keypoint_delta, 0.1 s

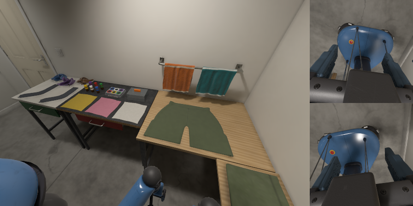R 212 832 114, 0 100 0, 97 0 -26, 94. L -10 758 202, 0 100 0, 97 0 -26, 94. Base. Head 15 38. Camera 1425, 0 62 79, 100 0 0

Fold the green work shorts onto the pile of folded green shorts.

R500500499500500500500500500 L500499499500501500500501500 B520509510
